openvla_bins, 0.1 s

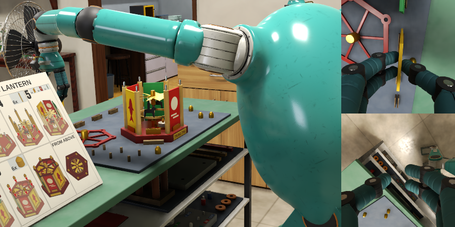R 436 -247 1634, 4 97 25, 43 21 -88, 18, tips 0 -18 145, 12 17 146, -12 17 147. L -359 -48 1467, 9 97 22, -87 -3 50, 0, tips 0 11 145, 12 -6 146, -12 -6 146. Base. Camera 445, -4 -97 -26

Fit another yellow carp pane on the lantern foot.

128 128 128 128 128 128 37 128 128 128 128 128 128 128 128 128 128 122 126 128 128 128 0 128 128 128 128 128 128 128 128 128 128 128 128
